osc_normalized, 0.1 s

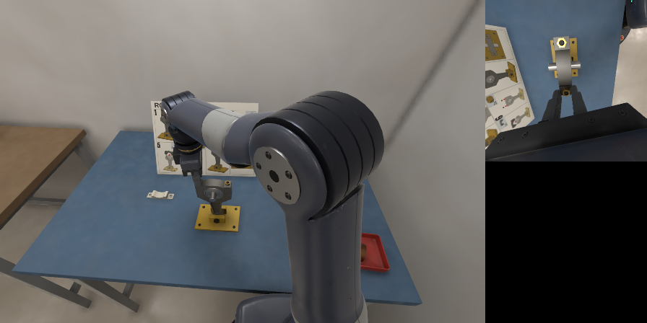R 416 303 219, -1 -1 -100, -98 -18 1, 21. Base. Head 2 45. Camera 22 158 692, 70 3 -71, 4 -100 0

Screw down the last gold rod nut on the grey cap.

[0.000, -0.001, 0.000, 0.013, 0.002, 0.318, 0.61, 0.000, 0.000, 0.000, 0.000, 0.000]
